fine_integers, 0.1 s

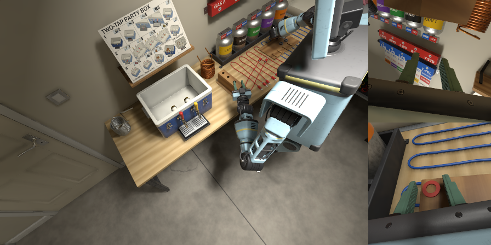R 410 -747 27, -8 -87 -50, -100 9 0, 46. L 363 19 162, 70 -71 -2, 71 70 0, 38. Base. Camera 21 719 1079, 42 -25 -87, -74 -66 -16
40972,-74653,2658,14969,-16357,8691,4650,36308,1929,16235,6281,14955,-6156,3793,0,0,0

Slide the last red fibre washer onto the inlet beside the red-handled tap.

41009,-74562,2259,14985,-16361,8698,4650,36305,1923,16237,6280,14954,-6158,3793,4,10,2
